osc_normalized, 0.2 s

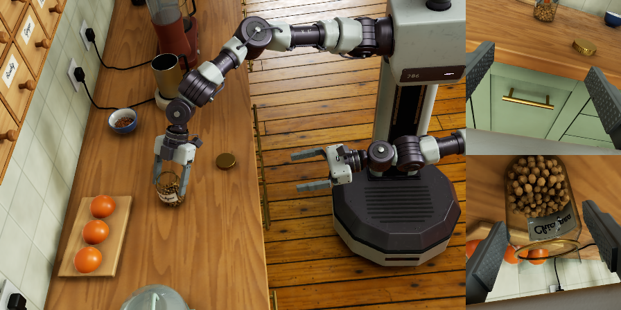R 505 -784 63, 49 -26 -83, 47 88 0, 82. L 461 -418 58, 12 -99 -10, -99 -12 0, 104. Camera 1323 -406 1118, -65 -14 -74, -7 99 -13

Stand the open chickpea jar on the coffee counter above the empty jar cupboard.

[-0.071, 0.039, 0.194, 0.002, 0.003, 0.000, -1.00, 0.002, -0.003, -0.002, 0.000, 0.000, 0.000, -1.00]
